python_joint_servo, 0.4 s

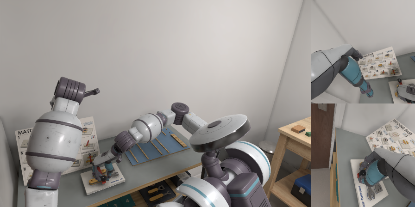R joints 137 11 -90 108 67 -71 66, 623 267 75, -1 1 -100, 79 61 0, 19, tips 22 38 153, 34 77 155, 8 77 154. L joints 145 68 -54 106 82 -96 38, 660 396 449, 24 -8 -97, -97 -4 -24, 119, tips 22 14 152, 30 -130 154, 6 -130 154. Torso joints 270. Base. Camera -164 690 884, 64 -65 -40, -70 -71 3
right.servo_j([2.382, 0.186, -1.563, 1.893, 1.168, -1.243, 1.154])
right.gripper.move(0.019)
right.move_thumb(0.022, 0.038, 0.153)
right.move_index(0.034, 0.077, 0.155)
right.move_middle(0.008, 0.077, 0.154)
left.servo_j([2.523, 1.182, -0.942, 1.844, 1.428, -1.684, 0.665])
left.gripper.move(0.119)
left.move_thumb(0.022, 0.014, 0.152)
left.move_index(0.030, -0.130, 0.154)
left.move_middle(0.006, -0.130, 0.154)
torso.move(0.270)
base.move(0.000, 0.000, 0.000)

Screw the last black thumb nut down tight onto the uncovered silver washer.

right.servo_j([2.442, -0.004, -1.601, 1.794, 1.186, -1.717, 1.914])
right.gripper.move(0.004)
right.move_thumb(0.023, 0.055, 0.149)
right.move_index(0.032, 0.070, 0.152)
right.move_middle(0.008, 0.071, 0.152)
left.servo_j([2.521, 1.183, -0.942, 1.845, 1.427, -1.682, 0.665])
